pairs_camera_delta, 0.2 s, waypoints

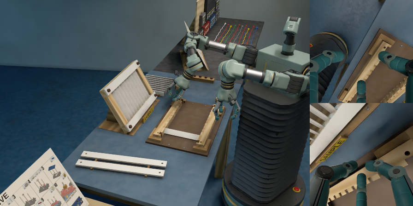R 107 -36 2011, -49 75 44, 87 43 24, 17, tips 0 -17 147, 14 9 146, -14 9 147. L 327 56 1620, 0 87 50, -79 30 -53, 68, tips 0 42 147, 37 -21 146, -36 -21 146. Base. Camera 1886, 0 -87 -50

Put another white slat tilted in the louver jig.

R: position x=-9 y=-23 z=+38 rotation rx=-0.1 ry=+12.6 rz=+3.2 grip=-1 thumb thumb_x=+0 thumb_y=+0 thumb_z=+0 index index_x=+0 index_y=+0 index_z=+0 middle middle_x=+0 middle_y=+0 middle_z=+0 | L: position x=+0 y=+0 z=+0 thumb thumb_x=+0 thumb_y=-1 thumb_z=+0 index index_x=+0 index_y=+0 index_z=+0 middle middle_x=+0 middle_y=+0 middle_z=+0 | base forward=+0 left=-1 turn_left=+0.1
